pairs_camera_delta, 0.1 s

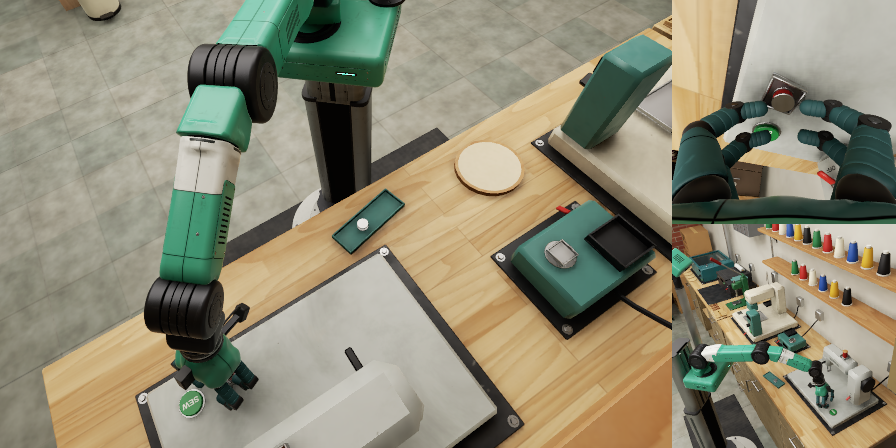R -198 271 656, -6 68 73, 87 40 -30, 31, tips 18 -23 131, 18 24 131, -18 23 131, -18 -23 131. Camera 747, -8 -49 -87

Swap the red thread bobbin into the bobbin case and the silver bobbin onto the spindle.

position x=+4 y=-20 z=-19 rotation rx=+0.1 ry=+0.4 rz=+0.6 grip=-1 thumb thumb_x=+0 thumb_y=+0 thumb_z=+0 index index_x=+0 index_y=+1 index_z=+0 middle middle_x=+0 middle_y=+0 middle_z=+0 ring ring_x=+0 ring_y=+0 ring_z=+0
